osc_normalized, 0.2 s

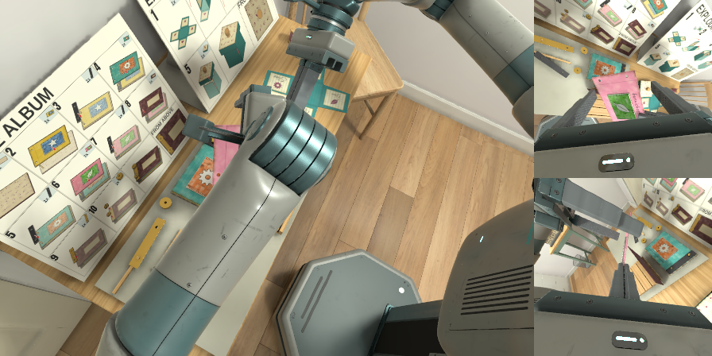R 517 -62 232, -10 74 -67, 62 -48 -62, 1. L 563 19 236, 38 -35 -86, 41 -77 49, 128. Base. Camera 433 277 732, 11 -42 -90, -86 -50 13

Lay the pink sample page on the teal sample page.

[0.075, 0.007, -0.003, 0.084, 0.155, -0.103, 1.00, 0.001, -0.002, -0.003, 0.000, 0.000, 0.000, -1.00, 0.000, 0.000, 0.000]
